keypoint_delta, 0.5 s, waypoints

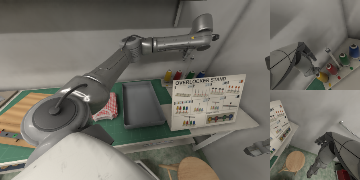R 310 226 46, 0 100 0, 99 0 -10, 104, tips 9 -10 133, 25 112 135, 7 113 135, -11 113 131. L 346 280 614, 1 100 6, -20 7 -98, 13, tips 15 -30 134, 16 -71 135, 7 -46 79, -11 -43 71. Base. Camera 548, 0 70 71, 100 0 0

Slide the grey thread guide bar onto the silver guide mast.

R499500500501500500501499500t500500500i500500500m500500500r500500500 L335604461486501499520501493t500500500i500500499m500500500r500499499 B500500500
